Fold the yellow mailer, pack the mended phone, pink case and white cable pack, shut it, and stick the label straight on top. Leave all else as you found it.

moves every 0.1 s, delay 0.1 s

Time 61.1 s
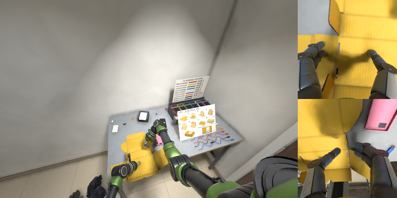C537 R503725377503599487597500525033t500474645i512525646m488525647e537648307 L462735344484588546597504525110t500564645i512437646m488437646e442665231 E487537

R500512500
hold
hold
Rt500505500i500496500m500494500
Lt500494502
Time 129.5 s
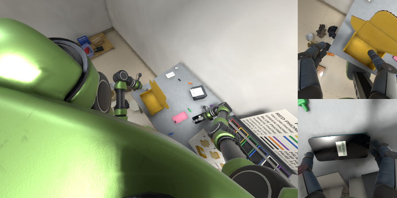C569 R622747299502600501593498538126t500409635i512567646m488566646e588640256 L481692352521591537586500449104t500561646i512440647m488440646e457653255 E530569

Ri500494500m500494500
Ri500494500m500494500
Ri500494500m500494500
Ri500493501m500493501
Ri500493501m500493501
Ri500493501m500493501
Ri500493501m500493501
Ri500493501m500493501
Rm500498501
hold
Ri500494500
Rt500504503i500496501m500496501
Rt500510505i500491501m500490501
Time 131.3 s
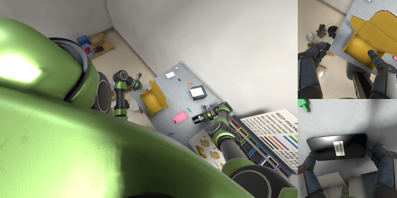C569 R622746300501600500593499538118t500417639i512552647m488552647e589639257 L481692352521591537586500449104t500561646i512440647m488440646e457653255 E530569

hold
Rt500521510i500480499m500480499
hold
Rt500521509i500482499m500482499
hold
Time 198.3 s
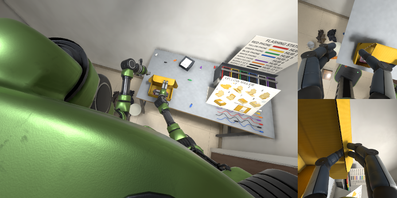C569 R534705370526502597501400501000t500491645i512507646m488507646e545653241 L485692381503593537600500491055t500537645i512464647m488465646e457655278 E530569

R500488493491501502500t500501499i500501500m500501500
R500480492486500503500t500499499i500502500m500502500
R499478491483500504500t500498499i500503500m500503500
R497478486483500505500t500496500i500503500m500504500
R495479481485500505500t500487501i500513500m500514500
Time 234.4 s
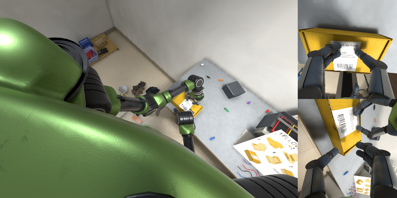C569 R573694293559569541558428538052t500464646i512534647m488534647e551651191 L582703325499600501569501427034t500528647i512477646m488477647e493645295 E530569

R550483476497512504500 L473495477t500496499
R551483477497513504500 L473498476
R552483478497513504500 L479504481t500497499
R550484479497512504500 L486511487
R536489485 L493515494
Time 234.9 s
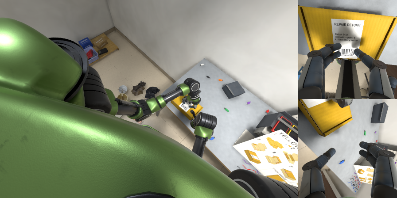C569 R593688284560574529568433530059t500461646i512538647m488537647e542651194 L574701317499600501569502427031t500525646i512477646m488477647e485650290 E530569

L497514497
R505498497499502500500 L498509499
hold
Lt500501500
hold
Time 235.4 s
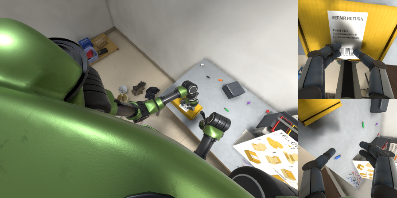C569 R602685280560577523572436527059t500461646i512538647m488537647e540652199 L572705315500600501569501427029t500523645i512477646m488477647e483650289 E530569

hold
L494484503t500511500i500490500m500492500
L489466508500500499500t500520500i500481500m500485500
L479456519501500495500t500517500i500484500
L468462529501500493500t500508500i500491500
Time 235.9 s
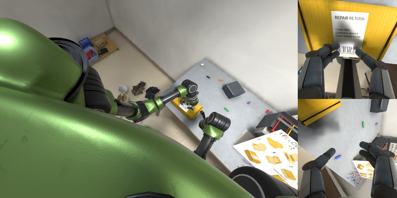C569 R602685280560577523572436527059t500461646i512538647m488537647e540652199 L570699317500600501569501427052t500536645i512466647m488468647e481651288 E530569

L460469537501500491500t500501500i500498500
L457473540501500490500t500498500
L456474541501500490500i500501500
L457474541501499490500
L457475541501499491500
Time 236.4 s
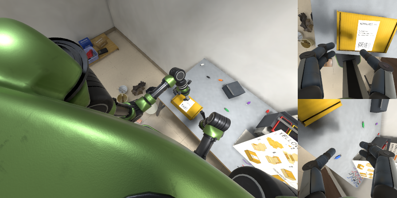C569 R602685280560577523572436527059t500461646i512538647m488537647e540652199 L556687331513599503568493427061t500540645i512461647m488462647e472653288 E530569

L460476538502499491500
L471483526
L484491513501500497500
hold
hold
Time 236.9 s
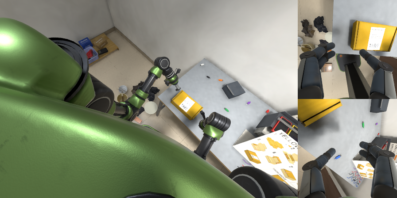C569 R603685280560577523572436527059t500461646i512538647m488537647e540652199 L542678345525597504568486428060t500539645i512462647m488462647e467654289 E530569

hold
hold
hold
hold
hold
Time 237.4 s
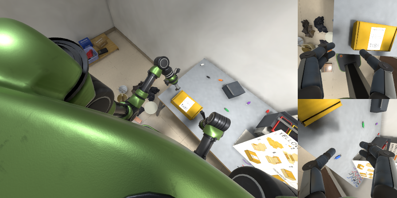C569 R602685280560577523572436527059t500461646i512538647m488537647e540652199 L541678345525597504568486428060t500539645i512462647m488462647e467654289 E530569

hold
hold
hold
hold
hold
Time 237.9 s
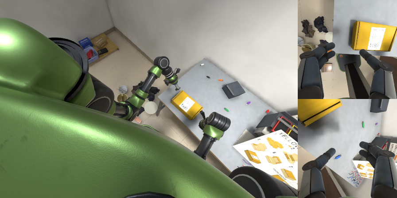C569 R602685280560577523572436527059t500461646i512538647m488537647e540652199 L542678345525597504568486428060t500539645i512462647m488462647e467654289 E530569

done
